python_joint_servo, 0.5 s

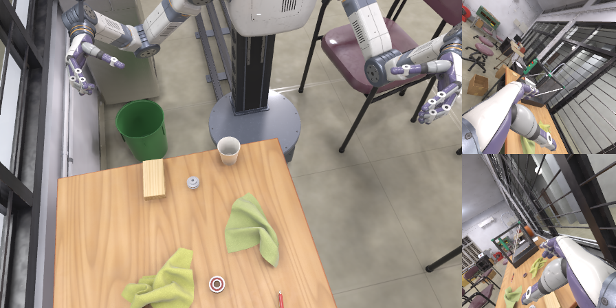R joints -21 33 77 123 94 -65 45, 350 -519 1042, 75 62 -24, 66 -72 19, 92, tips 15 -12 123, 19 106 124, 4 85 123, -13 91 122, -28 98 105. L joints 51 13 3 97 68 -74 57, 636 122 1143, 4 -99 -10, -100 -3 -7, 96, tips 15 12 123, 21 -106 124, 4 -106 125, -13 -107 122, -28 -104 102. Torso joints 571. Base. Camera 1059 -343 1712, -52 11 -85, 21 98 -1
right.servo_j([-0.374, 0.582, 1.349, 2.150, 1.635, -1.142, 0.794])
right.gripper.move(0.092)
right.move_thumb(0.015, -0.012, 0.123)
right.move_index(0.019, 0.106, 0.124)
right.move_middle(0.004, 0.085, 0.123)
right.move_ring(-0.013, 0.091, 0.122)
right.move_little(-0.028, 0.098, 0.105)
left.servo_j([0.891, 0.223, 0.053, 1.688, 1.181, -1.287, 0.996])
left.gripper.move(0.096)
left.move_thumb(0.015, 0.012, 0.123)
left.move_index(0.021, -0.106, 0.124)
left.move_middle(0.004, -0.106, 0.125)
left.move_ring(-0.013, -0.107, 0.122)
left.move_little(-0.028, -0.104, 0.102)
torso.move(0.571)
base.move(0.000, 0.000, 0.000)

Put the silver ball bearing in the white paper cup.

right.gripper.move(0.071)
right.move_index(0.016, 0.106, 0.124)
right.move_middle(0.006, 0.043, 0.076)
right.move_ring(-0.010, 0.039, 0.069)
right.move_little(-0.021, 0.039, 0.060)
